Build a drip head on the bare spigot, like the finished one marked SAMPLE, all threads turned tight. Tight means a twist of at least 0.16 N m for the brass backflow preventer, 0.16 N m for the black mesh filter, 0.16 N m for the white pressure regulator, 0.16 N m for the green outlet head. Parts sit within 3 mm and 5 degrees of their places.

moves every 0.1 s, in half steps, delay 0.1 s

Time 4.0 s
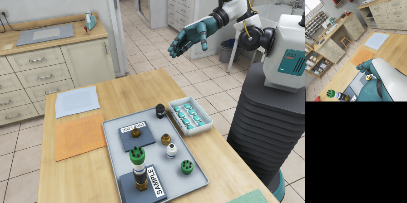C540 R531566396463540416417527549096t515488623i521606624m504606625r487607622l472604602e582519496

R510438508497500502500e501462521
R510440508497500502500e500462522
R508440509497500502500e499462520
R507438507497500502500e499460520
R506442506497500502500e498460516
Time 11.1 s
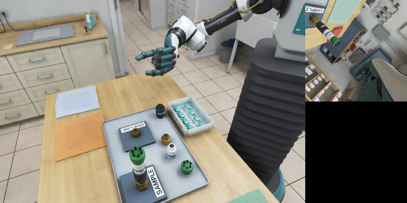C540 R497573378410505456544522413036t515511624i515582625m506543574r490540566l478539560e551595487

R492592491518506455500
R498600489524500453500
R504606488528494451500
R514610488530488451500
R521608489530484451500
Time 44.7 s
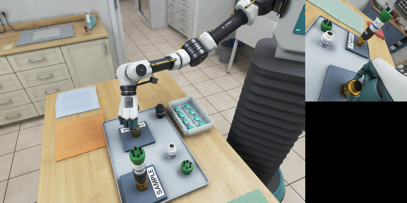C540 R482646386500600500502500400022t515521624i515572626m506543574r490540566l478539559e548596448

R502496503500558500500m500500497r500500497
R504496502500580500500t502518496i502481495m500500497r500500497l501500498
R503496501500592500500m501500497l500500498
R503496501500596500500m501500497r500500497l500500498
R503496501500600500500t503517496m500500497r500500497l500500498
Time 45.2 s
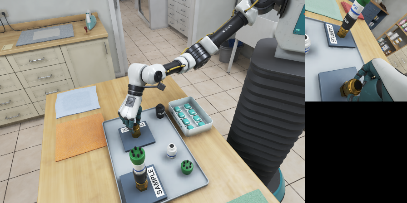C540 R481646386500600500452500412019t514523624i515571625m506544569r490540561l479540555e555605456

R503496501501606502500
R501496502501616502500m500500497r500501498l500501498
R504496502501624502500
R504496502500628500500
R503496501502628499500m500501498r500501499l500501499
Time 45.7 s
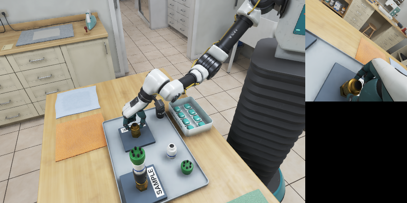C540 R481646386500600499401500485019t516523624i515571625m507544565r490540558l479540553e565612443

R503496501503610501500
R504494502503586501500
R504496502501572502500r499501499l500501499
R504496502500558500500
R504494502500532500500
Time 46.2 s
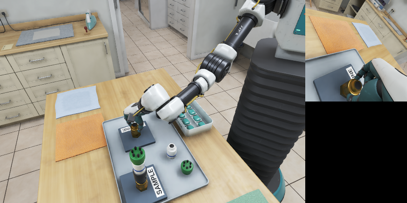C540 R481646386500600500424500565020t516523624i515570625m507545563r490541557l478542552e565598420

Rt501518495r500501499
hold
hold
R506496501500498500500t500510498i501490498
R506496501500494500500t500501500i500499500
R504496502500482500500t500498500i500502500
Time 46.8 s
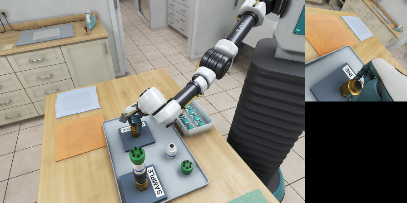C540 R481646386500600500434500575020t516523624i515570625m507545563r490543556l478542551e563592416

R504496502500466500500t500496500i500504500
R504496502500442500500
R504496502500422500500
R502496503500404500500m500499503r500499502l500499501
R501496502500396500500m500499506r500499504l501497503
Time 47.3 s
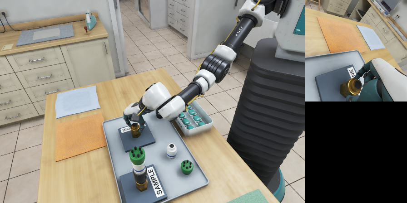C540 R481646386500600500411500546026t516519624i515575625m507545563r490543556l478542551e566604426

R501496502500390500500t499499500r500497505l501497504
R502496499498388501500m500500506r500499506l501499505
R502496499497388499500m500500506
R502496499497390499500r500500504l500500502
R503494501499396498500l500500502
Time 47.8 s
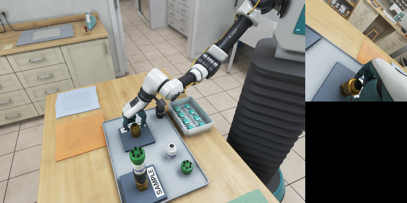C540 R481646386500600501409500458026t515518624i515575625m507543571r490540563l479540556e563612449

R503496501500404500500r500500502
R502494499499410498500l500500502
R500496500499414498500r500500501
R501494502499416498500
R501496502499418498500l501500501
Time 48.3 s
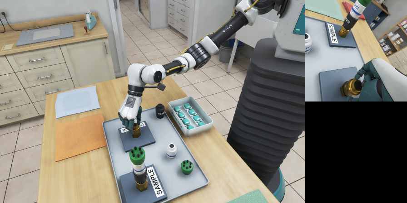C540 R481646386500600501468501405027t515518624i515575625m507543574r490540566l478539559e553603455

R503494501497438499500
R506494498498468501500
hold
hold
hold
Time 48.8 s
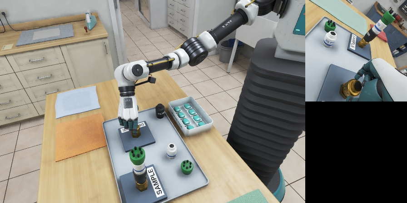C540 R481646386500600500509500400027t515518624i515575625m507543574r490540566l479539560e547593446

Rt500505500i500495500
R503496501500502500500
R503496501500504500500i500495500
R504496502500508500500t500501500i500499500
R504496502500516500500t500507499i501492499m500500499r500500499l500500499
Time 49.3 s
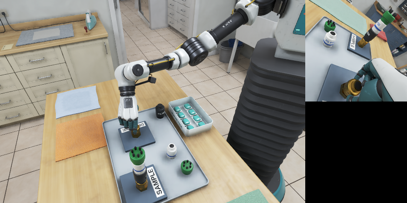C540 R481646386500600500508500400022t515521624i515572626m507543574r490540566l479539560e548594446

R504496502500528500500t501514497i502485497m500500497r500500497l500500497
R502496503500552500500t502518496i502481495
R502496503500574500500t503518496m500500497r500500497l501500497
R504496502500590500500t503519496i502481495m500500497r500500497l501501498
R504496502501594502500m500500497l501501498
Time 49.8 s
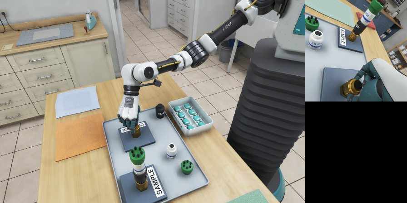C540 R481646386500600500475500403020t514523624i515571625m507543571r490540563l479539557e552601454

R503496501501598502500m500500497r500500497l500500498
R503496501500602500500m500500497l500500498
R503496501500610500500m500500497r500501497l500500498
R501496502501618502500
R503496501501626502500m500501498r500501498l500501498
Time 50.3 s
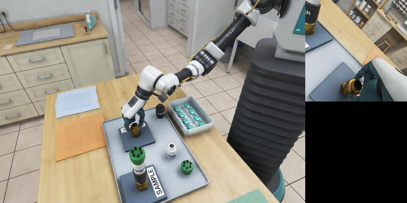C540 R481646386501600500411501454019t515523624i515571625m507544566r490540559l479540553e562611450

R503496501501626502500
R503496501501614502500
R504496502503594501500m500501498r499501499l500501499
R502496503502580499500
R502496503500562500500
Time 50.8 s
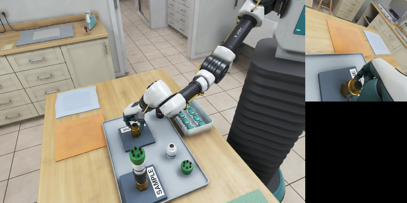C540 R481646386500600500412500548020t515523624i515571625m507545564r490541557l478541552e566604426

R504494502500536500500r500502499
hold
R504496502500502500500
hold
hold
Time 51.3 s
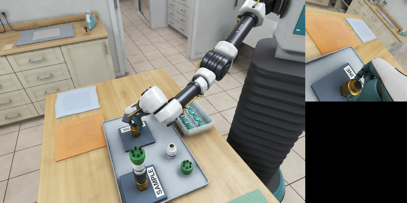C540 R481646386500600500429500571021t515522624i515570625m507545562r490543556l478542551e564595418

R504496502500498500500t501515496i502485496
R504496502500492500500t500506499i501494499
R504494502500482500500t500499500i500501500
R504494502500466500500t500497500i500503500
R503496501500440500500t499496500i500504500
R501496502498414501500i500503500
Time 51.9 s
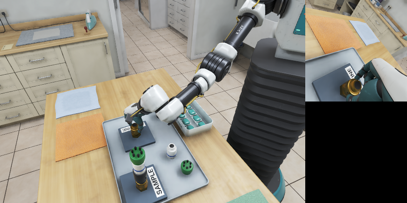C540 R481646386500600500422500562024t516520624i514573625m507545562r490543556l478542551e565599421

R501496502498396501500m500499502r500499502l500499501
R501496502500384500500m500498507r500498504l501498503
R503496501500378500500m500498507r500497505l501498506
R502496499498380501500m500499507r500499506l500500504
R503496498498386501500m500500506l500499502
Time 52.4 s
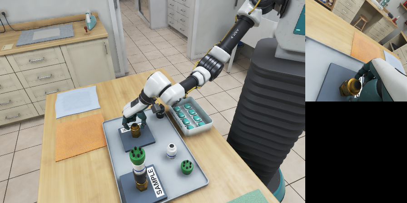C540 R481646386500600501402501481027t515517624i514576625m507543568r490541559l479540554e565612444

R503494498497394499500r500501503l500500502
R503494501499398498500t500501500r500500502
R501494502499404498500r500500502
R502496499499408498500l500500502
R502494499497414499500i501500500r500499501
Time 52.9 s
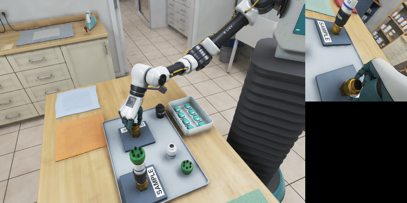C540 R481646386500600501455501411027t515518625i514576625m507543574r490541565l478540558e555605456

R502494499499420498500r500499501
R503494501500442500500l501499501
R506494498500470500500
hold
hold
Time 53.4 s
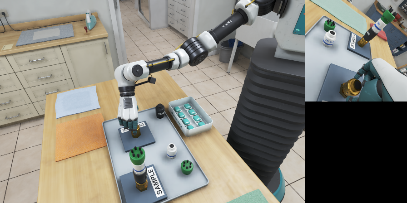C540 R481646386500600500509500400026t515518625i515576625m507543574r490540566l479539560e547593445

hold
Rt500505500i500495500
R504496502500502500500
R503496501498504501500t500505500i500495500
R504496502498508501500t500501500i500498500
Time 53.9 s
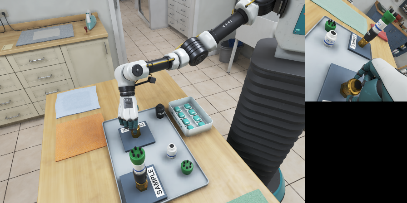C540 R481646386500600500509500400022t515521625i515573626m507543574r490540566l479539560e548593446

R504496502500516500500t501508498i501492498m500500499r500501499l500500499
R504496502500528500500t501515496i501485496m500500497r500500497l500500497
R503496501500552500500t502519495i502481495l501500497
R502496503500574500500m500500497r500500497
R504496502500590500500m500500497r500500497l501501497
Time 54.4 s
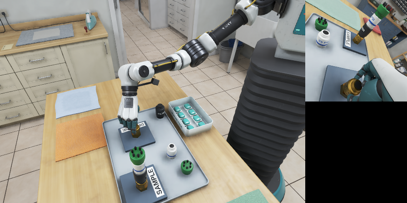C540 R481646386500600500489500401020t514523624i515571625m507543571r490540564l479539557e550599451

R503496501500594500500m500500497r500500497
R503496501500600500500i502481495m500500497r500500497
R503494501500602500500m500500497r500500497l500500498
R503496501501610502500
R501496502501618502500m500500497r500501497l500500498
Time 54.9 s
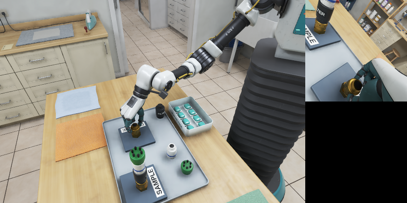C540 R481646386501600500421500438019t515523624i515571625m507543567r491540560l479540554e560610453

R501496502501626502500
R501494502501628502500
R503494501503614501500m500501499r499501499l500501499
R503494501503594501500
R501494502500580500500
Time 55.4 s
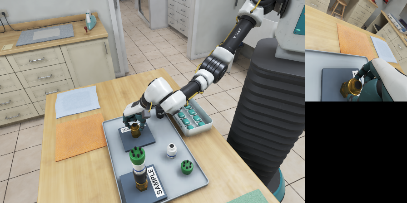C540 R481647386500600500409500542020t515523624i515571625m507544564r490541557l479540552e566604426

R502494503500562500500i502482496m500501499r500502499l500501499
R504494502500536500500
hold
hold
hold
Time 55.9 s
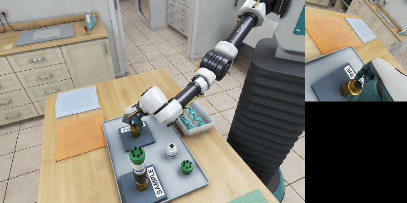C540 R481647386500600500429500571021t514522624i515571625m507545563r490543556l478542551e564595418

R504494502500498500500t501511498i501490498
R504494502500494500500t500501500i500499500
R504494502500482500500t500498500i500502500
R504496502500466500500t500496500i500504500
R503496501500438500500
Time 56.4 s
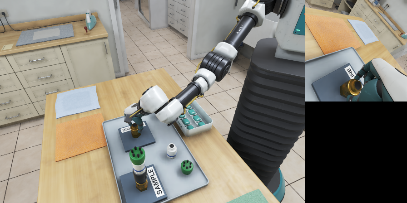C540 R481646386500600500424500565024t515520624i515573626m507545563r490543556l478542551e565597419

R501496502500414500500
R501496502498396501500i500501500m500499505r500498504l500499504
R501496502497384499500m500499506r500499504l500499503
R503496501500380500500m500500506r500498507l501498506
R503496501500380500500m499500506l500500503
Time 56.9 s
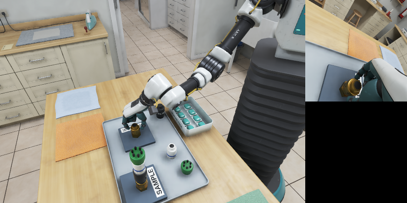C540 R481646386500600500400500490027t514518624i515575625m507544567r490542559l478541554e566611439

R504496499498386501500m499500505r500500504l500500503
R502496499497392499500m500499504r500500502l500500502
R502496499499400498500m500500502r500500502
R502496499499404498500
R503494501499408498500m500500501r500500502l500500501
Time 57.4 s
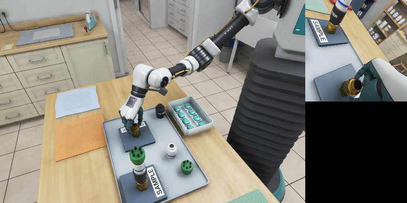C540 R481647386500600501454501411027t514518624i515576625m506544574r490541565l478540558e555605455

R503494501499412498500
R503494501499420498500
R504496499497442499500l501499501
R504494499498470501500
hold
